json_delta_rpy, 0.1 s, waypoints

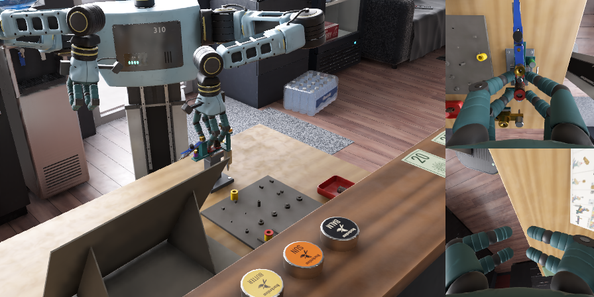R 429 -172 1120, 5 -20 -98, 96 26 0, 18, tips 19 -17 109, 19 17 109, -19 17 109, -19 -17 109. L 344 150 969, 0 0 -100, -83 -56 0, 14, tips 19 15 131, 19 -15 131, -19 -17 132, -19 17 132. Base. Camera 1593 21 1639, -86 11 -49, 14 99 -3

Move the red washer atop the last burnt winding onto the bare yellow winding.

{"right": {"position": {"x": -0.1, "y": -0.5, "z": 0.0}, "rotation": {"roll": 0.0, "pitch": 0.0, "yaw": 0.7}, "thumb": {"thumb_x": 0.0, "thumb_y": 0.0, "thumb_z": -0.1}, "index": {"index_x": 0.0, "index_y": 0.0, "index_z": -0.1}, "middle": {"middle_x": 0.0, "middle_y": 0.2, "middle_z": 0.1}, "ring": {"ring_x": 0.0, "ring_y": -0.2, "ring_z": 0.1}}, "left": {"position": {"x": 2.2, "y": -4.4, "z": 23.8}, "grip": 0.12, "thumb": {"thumb_x": 0.0, "thumb_y": -0.5, "thumb_z": 0.3}, "index": {"index_x": 0.0, "index_y": 0.4, "index_z": -0.1}, "middle": {"middle_x": 0.0, "middle_y": 4.6, "middle_z": -1.5}, "ring": {"ring_x": 0.0, "ring_y": -5.9, "ring_z": -2.1}}}
